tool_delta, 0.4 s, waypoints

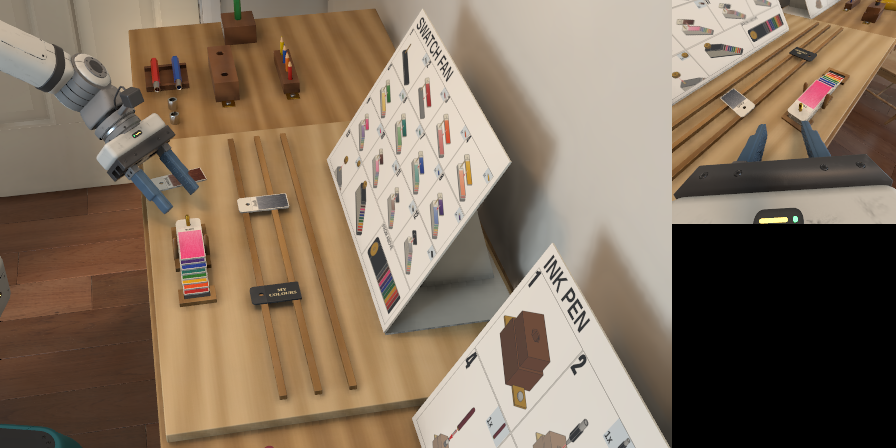R -241 944 1284, 65 62 -44, -57 1 -82, 49. Camera 1003, 0 61 79, 100 0 0

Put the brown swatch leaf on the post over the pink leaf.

R475475483541500469500
